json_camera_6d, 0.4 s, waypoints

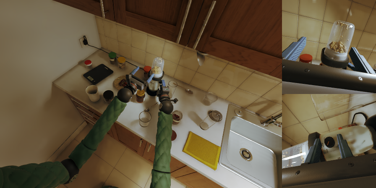R 152 -74 920, -1 -76 65, -11 65 75, 38. L 25 -141 824, 57 -72 40, 82 48 -31, 104. Base. Camera 832, 5 -60 -80
{"right": {"position": [0.152, -0.074, 0.920], "rotation": [0.994, 0.069, 0.090, -0.113, 0.651, 0.751], "gripper": 0.038}, "left": {"position": [0.025, -0.141, 0.824], "rotation": [-0.035, -0.504, -0.863, 0.822, 0.477, -0.311], "gripper": 0.104}, "base": [0.000, 0.000, 0.000]}

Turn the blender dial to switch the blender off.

{"right": {"position": [0.153, -0.077, 0.923], "rotation": [0.993, 0.071, 0.091, -0.115, 0.650, 0.751], "gripper": 0.038}, "left": {"position": [0.012, -0.145, 0.816], "rotation": [-0.035, -0.500, -0.865, 0.822, 0.478, -0.310], "gripper": 0.104}, "base": [0.000, 0.000, 0.000]}
